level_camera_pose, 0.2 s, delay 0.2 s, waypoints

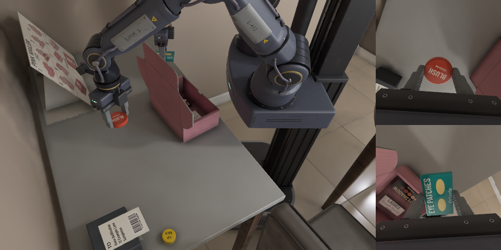R -92 631 957, -1 100 1, 3 -1 100, 56. L -205 597 575, 0 100 0, 56 0 83, 55. Base. Camera 800, 1 74 67, 100 -1 0
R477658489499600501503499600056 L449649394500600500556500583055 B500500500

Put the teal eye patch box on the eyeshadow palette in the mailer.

R486662465500600500459500591046 L449649394500600500557500582046
